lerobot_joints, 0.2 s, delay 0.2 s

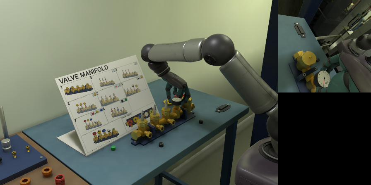R joints -37 43 -48 73 7 105 138, 500 19 103, 0 0 -100, -85 -53 0, 36, tips 15 20 124, 24 71 125, 6 71 125, -10 42 56, -22 42 51. Torso joints 604. Base. Camera -217 966 632, 65 -65 -38, -71 -70 -1
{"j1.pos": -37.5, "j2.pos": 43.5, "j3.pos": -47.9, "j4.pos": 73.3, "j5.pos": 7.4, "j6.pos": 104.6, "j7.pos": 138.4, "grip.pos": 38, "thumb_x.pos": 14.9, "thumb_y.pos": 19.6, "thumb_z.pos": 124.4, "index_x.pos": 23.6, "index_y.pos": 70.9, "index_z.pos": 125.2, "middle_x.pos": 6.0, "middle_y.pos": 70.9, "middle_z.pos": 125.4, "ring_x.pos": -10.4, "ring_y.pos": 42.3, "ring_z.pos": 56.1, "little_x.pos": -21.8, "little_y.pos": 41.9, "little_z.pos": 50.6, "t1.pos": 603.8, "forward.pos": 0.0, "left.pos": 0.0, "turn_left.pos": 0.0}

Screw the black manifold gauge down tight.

{"j1.pos": -38.6, "j2.pos": 42.6, "j3.pos": -47.5, "j4.pos": 74.5, "j5.pos": 5.1, "j6.pos": 102.7, "j7.pos": 135.4, "grip.pos": 24, "thumb_x.pos": 14.9, "thumb_y.pos": 22.1, "thumb_z.pos": 123.9, "index_x.pos": 23.6, "index_y.pos": 70.0, "index_z.pos": 124.7, "middle_x.pos": 6.0, "middle_y.pos": 70.0, "middle_z.pos": 124.9, "ring_x.pos": -10.6, "ring_y.pos": 42.5, "ring_z.pos": 55.9, "little_x.pos": -21.4, "little_y.pos": 41.9, "little_z.pos": 50.5, "t1.pos": 603.9, "forward.pos": 0.0, "left.pos": 0.1, "turn_left.pos": 0.0}
